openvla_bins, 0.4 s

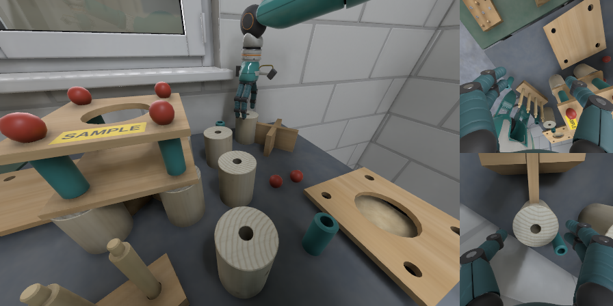R 61 -156 543, -1 83 56, -45 50 -74, 94, tips 0 -57 146, 12 54 147, -12 54 147. L -416 -31 55, 0 82 57, 15 -56 81, 96, tips 0 57 146, 12 -56 147, -12 -55 147. Base. Head -46 34. Camera 302, 0 -82 -57

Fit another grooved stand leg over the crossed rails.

123 118 115 128 156 147 190 128 128 128 128 128 128 128 128 128 128 128 128 128 128 128 194 128 128 128 128 128 128 128 128 128 128 128 128 128 128
